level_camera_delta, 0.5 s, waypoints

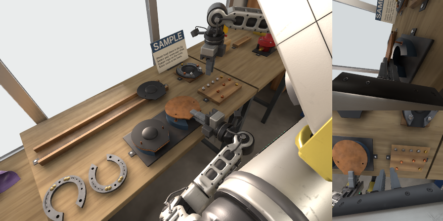R 151 415 619, 0 100 0, 53 0 85, 14. L 77 508 469, -65 11 75, 7 99 -9, 4. Base. Camera 582, -4 72 70, 100 6 0

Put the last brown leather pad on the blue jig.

R500500500 L499521500500500500496 B500500500
